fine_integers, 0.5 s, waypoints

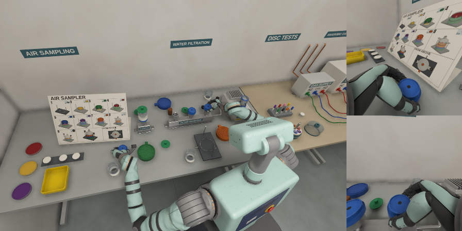R 586 -205 128, 41 55 -73, 81 -58 2, 50, tips 13 3 104, 17 65 106, 3 66 105. L 565 397 32, 60 -39 -70, -54 -84 0, 54, tips 13 -3 105, 18 -68 106, 3 -70 105. Base. Camera -49 428 996, 57 -33 -75, -44 -89 6
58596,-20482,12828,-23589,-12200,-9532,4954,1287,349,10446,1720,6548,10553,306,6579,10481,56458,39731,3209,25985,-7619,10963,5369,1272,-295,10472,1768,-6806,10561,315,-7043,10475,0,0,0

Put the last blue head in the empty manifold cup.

58622,-20413,12378,-23524,-12151,-9595,3467,1339,1776,10431,1765,5666,10430,322,6116,10385,56420,39684,4828,25872,-7828,10898,3477,1363,-1972,10369,1779,-5849,10418,310,-6317,10396,13,-6,0
